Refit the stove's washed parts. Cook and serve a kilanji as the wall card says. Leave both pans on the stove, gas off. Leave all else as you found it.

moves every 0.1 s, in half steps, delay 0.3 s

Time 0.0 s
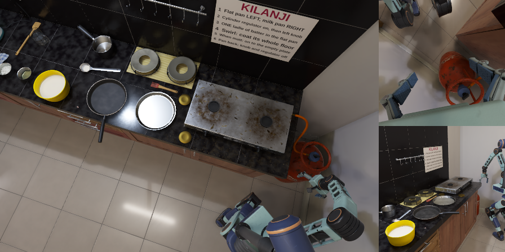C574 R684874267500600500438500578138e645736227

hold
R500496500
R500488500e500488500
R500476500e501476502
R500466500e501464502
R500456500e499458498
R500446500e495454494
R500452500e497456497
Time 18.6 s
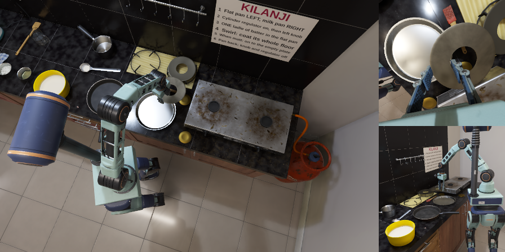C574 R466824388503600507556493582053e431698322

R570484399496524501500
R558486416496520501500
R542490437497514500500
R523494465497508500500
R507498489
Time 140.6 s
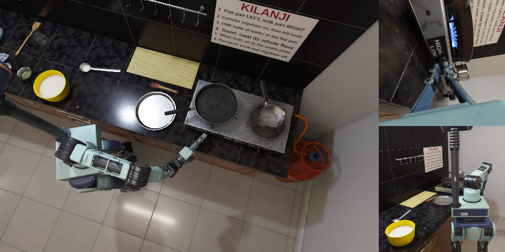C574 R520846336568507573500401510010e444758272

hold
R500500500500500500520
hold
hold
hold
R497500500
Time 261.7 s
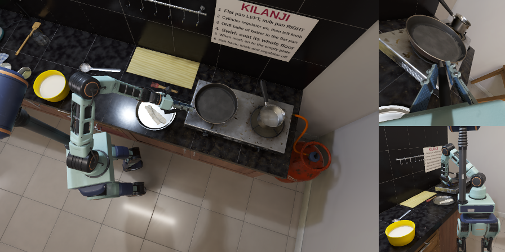C574 R498819374587548494531436430035e395711355

hold
hold
hold
hold
hold
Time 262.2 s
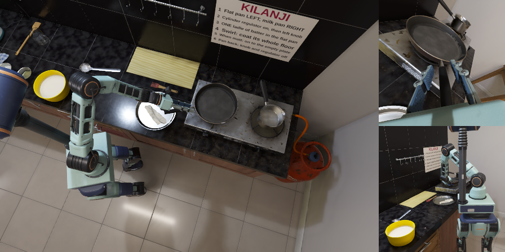C574 R498819374588548494531436430050e395711355

R500502500
hold
hold
hold
R492474519
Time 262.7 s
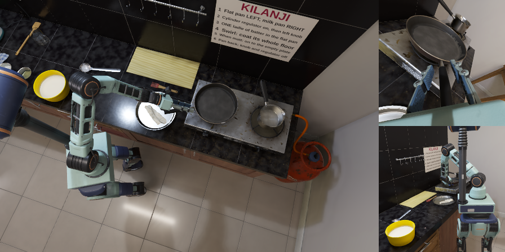C574 R498819374588548494531436430050e395711355

R486446537500500500477
R485410538504500499500
R489394524511506501500
R499422498525528508500
R505464475537550516500
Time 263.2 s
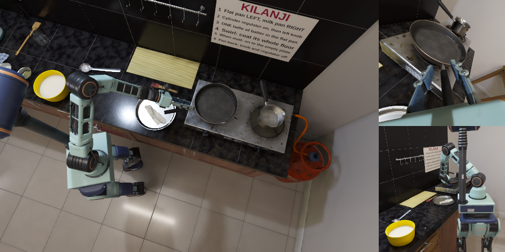C574 R496811379588548495531436430046e391705350

R511492466543562521500
R510500461546566524500
R508502460547568526500
R508504460546568524500
R507504461546568524500
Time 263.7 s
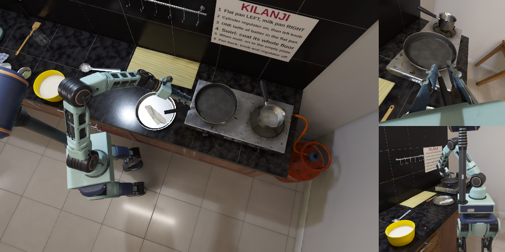C574 R497797375576562479505463407027e397698340

R508502462547570526500
R508502462547568526500
R508502462547568526500
R508500465547566529500
R509500467548564530500
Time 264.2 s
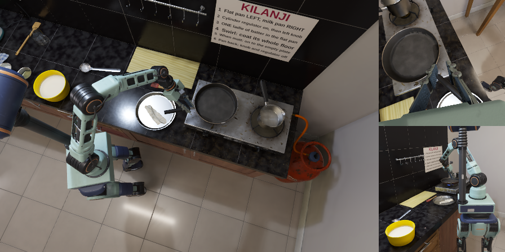C574 R499798364542587474448499415027e410698331

R509500467549564532500
R509500467552560535500
R509498467553558537500
R509500467556558537500
R508500472555556535500e539510437
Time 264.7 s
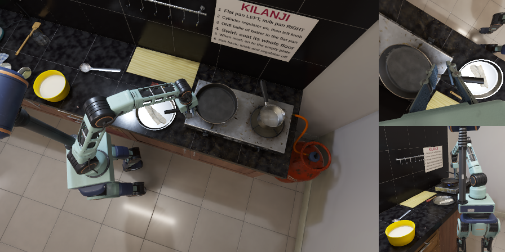C574 R501798355507600502407507464027e422698317

R508498475556556537500e536514437
R506498479557554538500
R506498482557552538500
R507498484557552538500
R507502484557554538500
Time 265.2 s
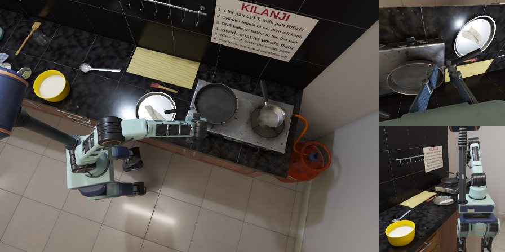C574 R504798347490583554403479514027e433701299

R509518480556556537500
R510538474553556537500
R513564466550558539500
R518584459549562540500e553576441
R520602455543562540500
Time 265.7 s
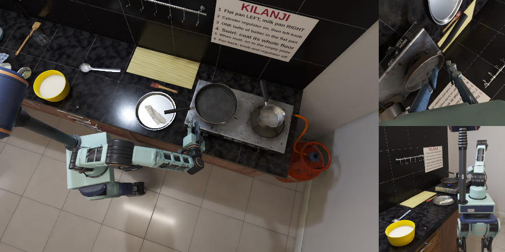C574 R505800342506542591432435535027e441709281

R519614451540560539500
R518612452536556538500
R516606456531550534500
R512580467523538525500
R507554476517526517500
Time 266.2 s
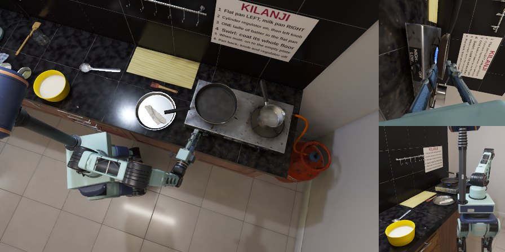C574 R510826330549512587481405524027e454734264

R503528487508514509500
R502510496501506504500
hold
hold
hold
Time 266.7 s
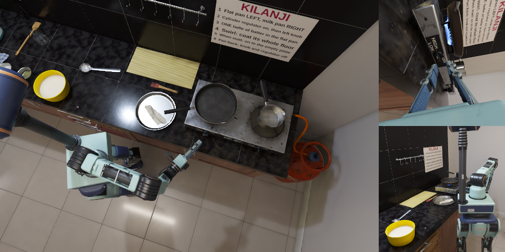C574 R512842323568509573503401510027e458748259

hold
R512508527
R522518549
R526520554
R523514538500500500500
